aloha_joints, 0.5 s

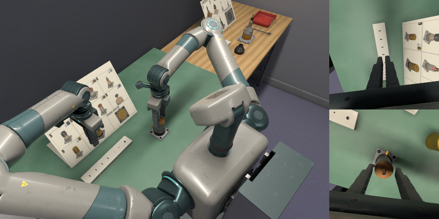R joints 113 28 -95 131 -71 82 -102, 406 -81 961, 0 -1 -100, 38 -92 0, 59. L joints 142 43 -124 124 -57 76 -14, 453 222 1036, 0 0 -100, 99 17 0, 7. Torso joints 595. Camera -106 389 1802, 48 -47 -74, -69 -72 1
[2.479, 0.754, -2.163, 2.171, -0.991, 1.327, -0.251, 0.06, 1.966, 0.496, -1.654, 2.289, -1.235, 1.432, -1.779, 0.46, 0.595]

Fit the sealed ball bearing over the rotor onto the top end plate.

[2.478, 0.752, -2.164, 2.169, -0.991, 1.327, -0.252, 0.07, 2.005, 0.577, -1.647, 2.100, -1.175, 1.535, -1.916, 0.30, 0.595]
